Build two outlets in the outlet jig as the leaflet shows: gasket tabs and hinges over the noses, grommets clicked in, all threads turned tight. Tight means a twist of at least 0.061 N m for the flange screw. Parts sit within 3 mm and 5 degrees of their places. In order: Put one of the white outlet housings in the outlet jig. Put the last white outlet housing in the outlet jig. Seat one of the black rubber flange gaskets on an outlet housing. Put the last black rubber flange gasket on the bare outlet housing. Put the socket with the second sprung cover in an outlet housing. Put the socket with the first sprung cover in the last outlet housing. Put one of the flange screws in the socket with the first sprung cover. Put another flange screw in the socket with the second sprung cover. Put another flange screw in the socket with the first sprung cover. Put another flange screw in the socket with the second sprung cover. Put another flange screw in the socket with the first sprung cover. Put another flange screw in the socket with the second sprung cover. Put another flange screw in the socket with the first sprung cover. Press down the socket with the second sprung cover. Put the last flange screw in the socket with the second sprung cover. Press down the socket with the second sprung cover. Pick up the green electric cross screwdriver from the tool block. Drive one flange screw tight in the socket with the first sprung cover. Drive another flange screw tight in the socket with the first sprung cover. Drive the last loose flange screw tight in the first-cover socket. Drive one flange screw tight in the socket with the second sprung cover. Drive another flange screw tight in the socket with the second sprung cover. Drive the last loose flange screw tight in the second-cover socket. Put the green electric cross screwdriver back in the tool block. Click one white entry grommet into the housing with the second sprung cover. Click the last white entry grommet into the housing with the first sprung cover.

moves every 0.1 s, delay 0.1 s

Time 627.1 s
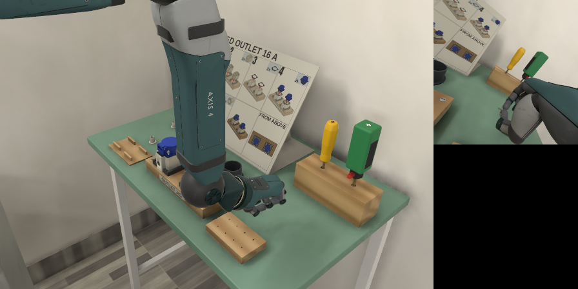C533 R537640407524594525584467543000t518536606i519553608m507543569e493513373

R491495485475481484500
R491496486475481484500
R491497485475481485500
R490497485475481485500
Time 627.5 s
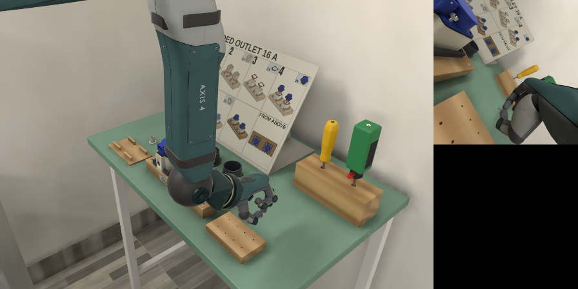C533 R534637399544590500558472576000t518536606i519553608m507543569e493509373

R490497485476481484500
R490499486477482485500
R491503488479484487500
R495509492486490492500
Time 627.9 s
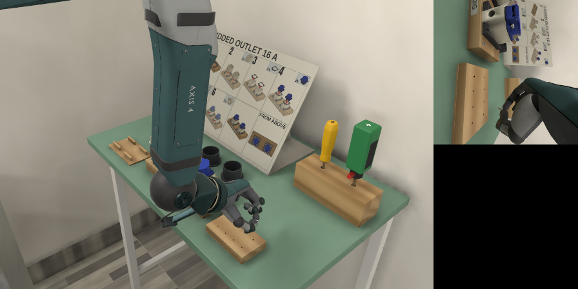C533 R530636392566574486529492595000t518536606i519553608m507543569e493508373

R497514495493495496500
R499510498
hold
hold
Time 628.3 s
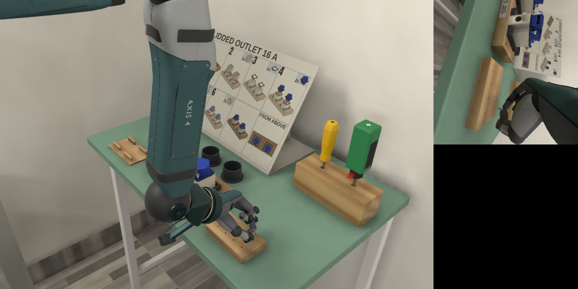C533 R530640390572568484521500598000t518536606i519553608m507543569e493513373

hold
R499501499499497495500
R499502499497495489500
R499502500497494487500
R499502500497494486500
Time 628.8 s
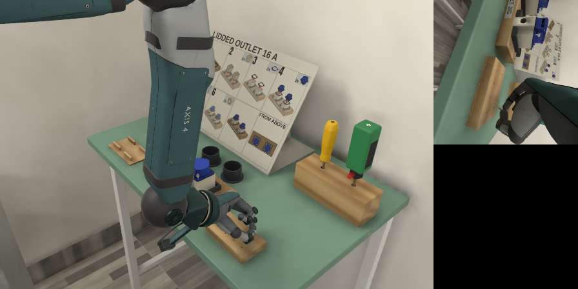C533 R529640390577562486518500598000t518536606i519553608m507543569e493516373

R499503499497495487500
R499502499497496488500
R499501500498497492500
hold
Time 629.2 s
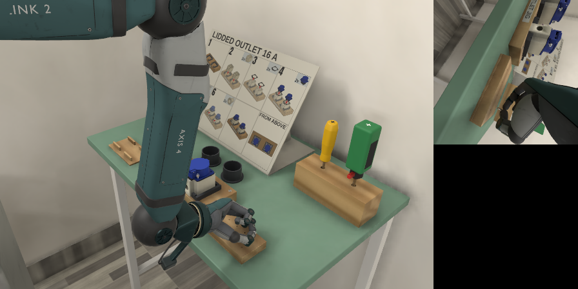C533 R530640390589545490510502599000t518536606i519553608m507543569e493525374

hold
hold
R499501500
R499502500
R500502500
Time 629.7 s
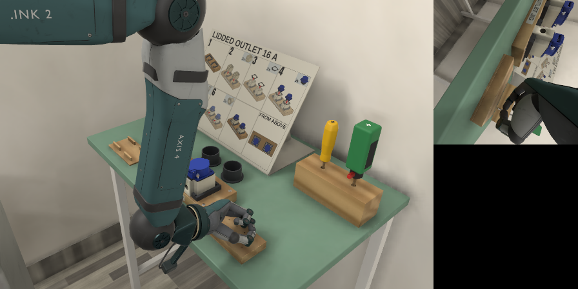C533 R529640390590543491509502600000t518536606i519553608m507543569e493526374

R500502500
hold
hold
R499501499
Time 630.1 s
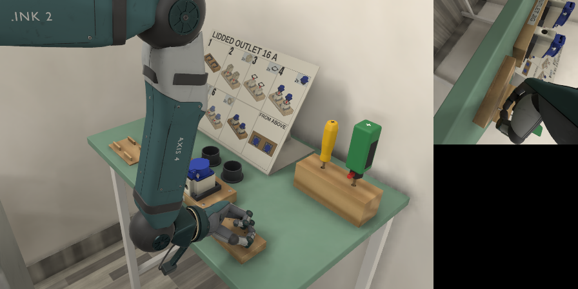C533 R529641390590543491509502600000t518536606i519553608m507543569e493527374

hold
hold
R500501500
hold
